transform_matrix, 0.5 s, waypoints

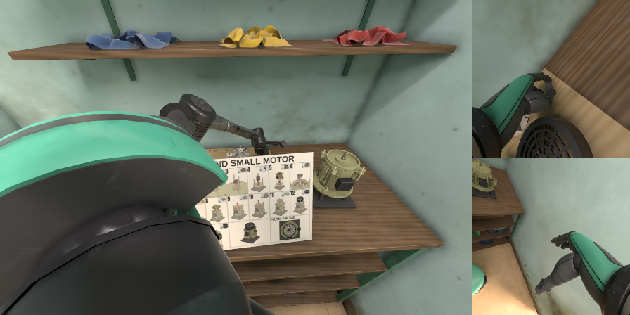R 258 -377 481, 0 0 -100, 99 14 0, 96, tips 15 -12 123, 21 106 124, 4 106 125, -13 107 122, -28 104 102. L 536 567 19, 1 0 -100, -77 -64 -1, 0, tips 33 -78 94, 29 -114 120, 5 -40 64, -10 -38 59, -22 -37 55. Base. Head 57 39. Camera 49 71 586, 42 65 -63, 84 -55 -1
right matrix: -0.136 0.991 0.004 0.258 0.991 0.136 0.002 -0.377 0.002 0.004 -1.000 0.481; gripper: 0.096; thumb: 0.015 -0.012 0.123; index: 0.021 0.106 0.124; middle: 0.004 0.106 0.125; ring: -0.013 0.107 0.122; little: -0.028 0.104 0.102
left matrix: 0.640 -0.768 0.013 0.536 -0.768 -0.640 -0.004 0.567 0.011 -0.008 -1.000 0.019; gripper: 0.000; thumb: 0.033 -0.078 0.094; index: 0.029 -0.114 0.120; middle: 0.005 -0.040 0.064; ring: -0.010 -0.038 0.059; little: -0.022 -0.037 0.055
base: 0.000 0.000 0.000
head: 0.993 0.681

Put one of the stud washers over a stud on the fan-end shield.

right matrix: -0.136 0.991 0.004 0.259 0.991 0.136 0.002 -0.376 0.001 0.004 -1.000 0.481
left matrix: 0.638 -0.770 -0.002 0.528 -0.770 -0.638 -0.010 0.571 0.007 0.008 -1.000 0.033; index: 0.028 -0.101 0.124; middle: 0.005 -0.041 0.064; ring: -0.009 -0.037 0.059; little: -0.022 -0.038 0.055
head: 0.992 0.681
